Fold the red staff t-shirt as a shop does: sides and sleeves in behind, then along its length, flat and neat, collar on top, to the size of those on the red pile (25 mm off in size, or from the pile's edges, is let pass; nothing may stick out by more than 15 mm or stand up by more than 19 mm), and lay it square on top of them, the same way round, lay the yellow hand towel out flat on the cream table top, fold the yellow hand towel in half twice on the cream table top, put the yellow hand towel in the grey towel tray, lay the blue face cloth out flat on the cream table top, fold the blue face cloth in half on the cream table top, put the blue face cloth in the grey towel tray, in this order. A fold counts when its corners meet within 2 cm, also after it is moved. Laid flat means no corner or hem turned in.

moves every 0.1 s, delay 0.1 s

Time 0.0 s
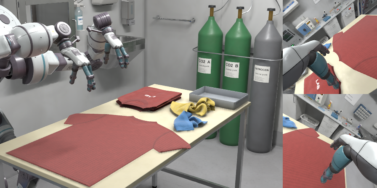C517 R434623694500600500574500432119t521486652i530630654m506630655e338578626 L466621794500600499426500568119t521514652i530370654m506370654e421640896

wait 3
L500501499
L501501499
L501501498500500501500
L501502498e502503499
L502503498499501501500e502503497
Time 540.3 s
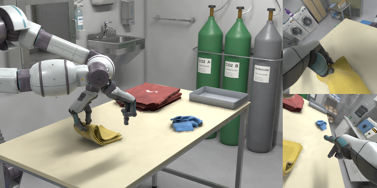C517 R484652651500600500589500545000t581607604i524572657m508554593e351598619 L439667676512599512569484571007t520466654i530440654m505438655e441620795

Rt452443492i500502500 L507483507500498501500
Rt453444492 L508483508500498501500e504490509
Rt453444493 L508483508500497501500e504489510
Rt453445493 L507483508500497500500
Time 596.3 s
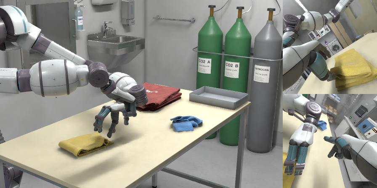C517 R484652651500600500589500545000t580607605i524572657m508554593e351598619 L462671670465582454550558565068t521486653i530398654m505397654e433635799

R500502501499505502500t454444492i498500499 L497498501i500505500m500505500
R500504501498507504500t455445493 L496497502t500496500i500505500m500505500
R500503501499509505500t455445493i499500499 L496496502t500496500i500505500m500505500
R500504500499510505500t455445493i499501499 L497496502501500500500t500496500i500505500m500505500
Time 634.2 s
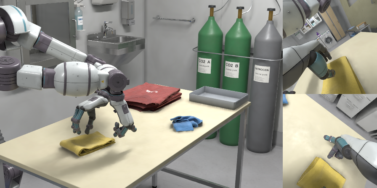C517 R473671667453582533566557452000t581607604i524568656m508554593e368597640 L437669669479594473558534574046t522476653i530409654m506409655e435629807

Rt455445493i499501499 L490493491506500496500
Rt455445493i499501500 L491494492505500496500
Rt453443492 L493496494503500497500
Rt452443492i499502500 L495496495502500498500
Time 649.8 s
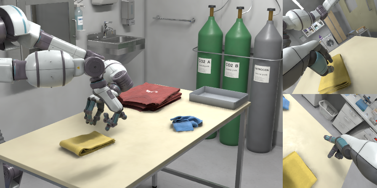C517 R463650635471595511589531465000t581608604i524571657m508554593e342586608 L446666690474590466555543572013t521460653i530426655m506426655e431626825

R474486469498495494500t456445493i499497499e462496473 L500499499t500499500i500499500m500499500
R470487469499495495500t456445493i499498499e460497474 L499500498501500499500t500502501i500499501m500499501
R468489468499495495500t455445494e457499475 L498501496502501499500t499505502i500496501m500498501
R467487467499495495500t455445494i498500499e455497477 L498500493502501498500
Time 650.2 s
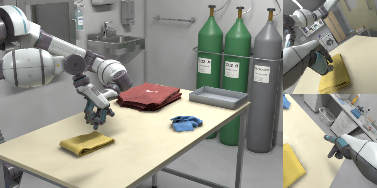C517 R453645623478597507593523471000t581608604i524571656m508554593e329585599 L446666690475591467556541572008t522456652i530428654m506426654e432626825

R466488468499496495500t453443492i499501499e453497479 L497501491503501498500
R464489468499496495500t453443492e454500482 L496501490504501497500
R463490469500496496500t455445494e452499484 L497500489504501496500
R463490469500496496500t454444493e452498486 L496501489505501496500
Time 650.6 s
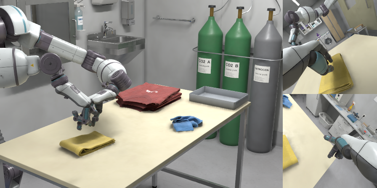C517 R439640609486599503596514477000t581608604i524571657m508554593e308584590 L445667686478593472558536573012t521458653i530426654m506426654e434625821

R462491469500496496500t454445493e452498488 L495502488505501496500
R462491470499496496500t452443492e451497490 L496501487505501496500
R462492471499496496500t452443492i500501499 L496501487505501496500
R463493472500497496500t453445493 L496502488504501496500
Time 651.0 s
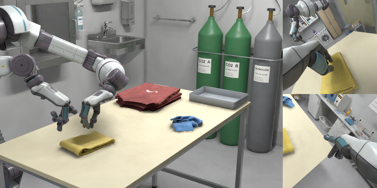C517 R423636595493600501598507483000t581608604i524571657m508554593e287583585 L444667681483596479561527574012t521458653i530426654m506426654e436624815

R464494473500497497500t454445493 L495502488504501497500
R464495475500497497500t454445493 L495502489504501497500
R464497477500497498500t452443492e460497501 L496502490504501497500
R464496477500498498500t453444492e461494502 L496502491503501497500
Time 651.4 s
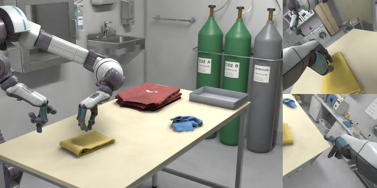C517 R407633584499600500599501488000t581608604i524571657m508554593e268583583 L442668677487598485564519575012t521458653i530426654m506426654e438623808

R462497479500498498500t453444493e460495503 L497503492503501497500
R459500481501498498500t453444492e458497505 L496508493503500497500
R456498481501498498500t453445493 L496506492503500497500
R454496482500498498500t453445493 L496505492502501497500
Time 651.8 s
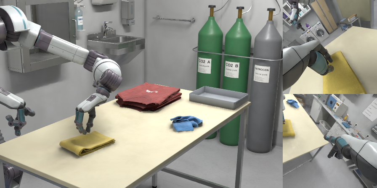C517 R390632574502600500600498492000t581608604i524571657m508554593e250581585 L440671673491599491565513575012t521458653i530426654m506426654e439622803

R453499484500498499500t451443491 L495508492503501498500
R454498485500498498500t453444493 L496508492503500498500
R455498486501498498500t453445493 L497508492502500498500
R456499487501498499500t453444492 L497508494502500498500
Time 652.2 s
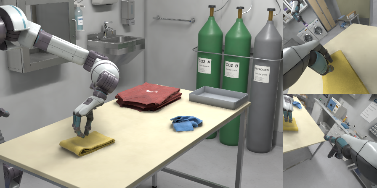C517 R371631567506600499600494495000t581607604i524571657m508554593e230579589 L439673670495600495566507575012t521458653i530426654m506426654e439622798

R459498489500498499500t453444493i501501500 L497507494502500498500
R463499491t451443492 L497507494502500498500
R468500492500499500500t451443492 L498506495502501498500
R475500494t455446491i500500499 L499505497
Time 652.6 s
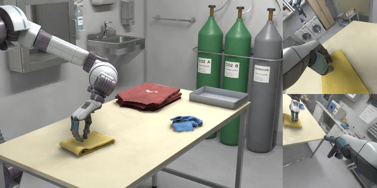C517 R353630562508600499600492497000t579606606i524571657m508554593e215575596 L438677667498600498566503575012t521458653i530426654m506426654e439623795

R483500496501499500500t460448486i499500499 L499504498501500499500
R491500497t459448488 L499503498
R496500498500500500500t456446492i499500499
Rt454444492
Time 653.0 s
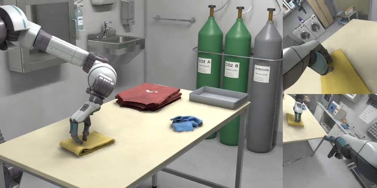C517 R344630560509600500600491499000t581607604i524571657m508554593e209573599 L437678666499600499567501575012t521458653i530426654m506426654e439623793

Rt454444492i498500499
Rt456446493i498500499
Rt457446494
Rt457445493i498499499 L500501500
Rt455445493i497499499 L500503500
Rt456445492 L500504500e501499501
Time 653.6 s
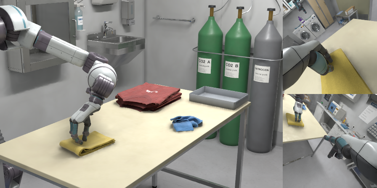C517 R344630560509600500600491499000t581608604i524570656m508554593e209573599 L437679666499600499567501575012t521458653i530426654m506426654e439623793

Rt457447494 L500505500499500500500e501499502
Rt458447494i497499499 L500505500
Rt458447494 L500506500
Rt458448495 L500506500
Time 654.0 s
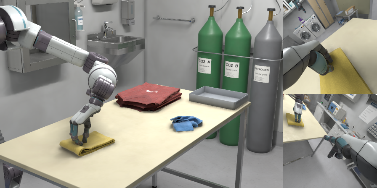C517 R344630560509600500600491499000t581608604i524570656m508554593e209573599 L437681666499600499567502575012t521458653i530426654m506426654e439623793

R500500500t456446493i496499499 L500506500
Rt458448495 L500505500
Rt458448495 L500499500t501500500
Rt459448495i496498498 Li500500501
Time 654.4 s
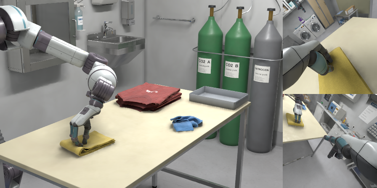C517 R344630560509600500600491499000t581608604i524570656m508554593e209573599 L437682666499600498567502575012t521458653i530426654m506426654e439624793

Rt459448495
Rt457447494
Rt457446494i496498498 Lm500499501
Rt459448495 Li501500500
Rt459449495
